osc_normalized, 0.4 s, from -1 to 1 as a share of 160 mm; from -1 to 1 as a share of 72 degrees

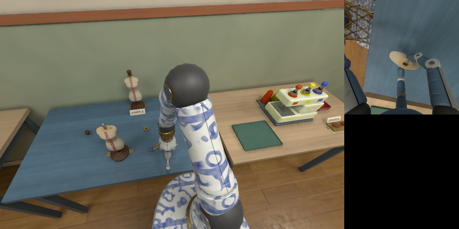R 386 106 60, 0 0 -100, 99 -12 0, 90, tips 0 -111 127, 22 11 148, -20 10 147. Base. Camera 17 139 803, 65 -10 -76, -15 -99 0

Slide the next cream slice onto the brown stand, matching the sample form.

[0.138, 0.227, 0.317, -0.007, -0.001, 0.218, -0.05, 0.000, 0.000, 0.000, 0.000, 0.000, 0.000, 0.000, 0.000, 0.000, 0.000, 0.000, 0.000]
